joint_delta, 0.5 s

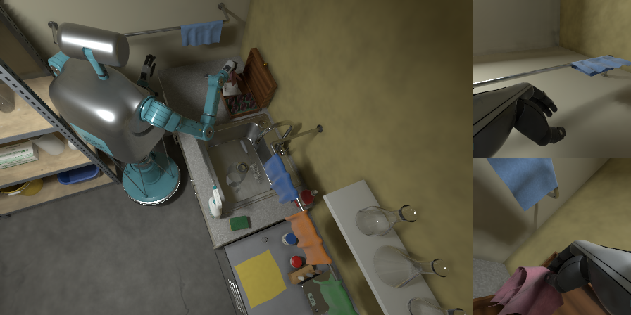R joints 29 28 -14 100 2 -46 29, 640 -313 198, 65 -7 -76, 76 -6 65, 0, tips 15 45 122, 20 58 126, 3 54 124. L joints 0 12 -48 109 65 62 -82, 427 101 191, 97 21 -11, -11 -2 -99, 33, tips 15 -23 124, 21 -71 125, 4 -71 125. Torso joints 411. Base. Camera -368 -679 1278, 42 6 -91, 45 -88 15

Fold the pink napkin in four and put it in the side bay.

R538382557363262573583500t503520490i500481491m501493497 L500500500500500500500501t500500500i500500500m500500500 B500500500
